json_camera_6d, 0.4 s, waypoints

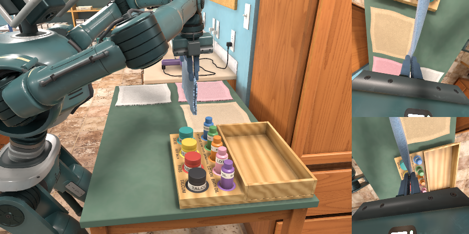R 53 -123 848, 7 86 50, 99 -11 5, 5. L 30 -217 1034, 9 91 40, -99 12 -5, 5. Base. Camera 522, -2 -89 -45
{"right": {"position": [0.053, -0.123, 0.848], "rotation": [-0.099, -0.490, 0.866, 0.992, -0.113, 0.049], "gripper": 0.005}, "left": {"position": [0.030, -0.217, 1.034], "rotation": [0.095, 0.394, -0.914, -0.992, 0.117, -0.052], "gripper": 0.005}, "base": [0.000, 0.000, 0.000]}

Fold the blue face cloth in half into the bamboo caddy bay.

{"right": {"position": [0.103, -0.101, 0.805], "rotation": [-0.103, -0.492, 0.864, 0.980, -0.198, 0.004], "gripper": 0.005}, "left": {"position": [0.079, -0.195, 0.991], "rotation": [0.093, 0.383, -0.919, -0.978, 0.209, -0.012], "gripper": 0.005}, "base": [0.000, 0.000, 0.000]}
